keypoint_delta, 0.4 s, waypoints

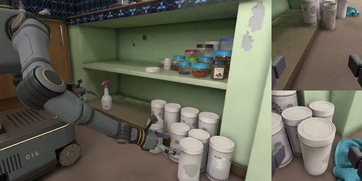R 158 405 614, 92 34 21, 22 0 -98, 106. L -324 385 1179, 86 29 -41, -44 4 -90, 106. Camera 599, 0 27 96, 100 0 0

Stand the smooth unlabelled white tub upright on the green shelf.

R500532500500499500500500500 L500532500500500500499500501
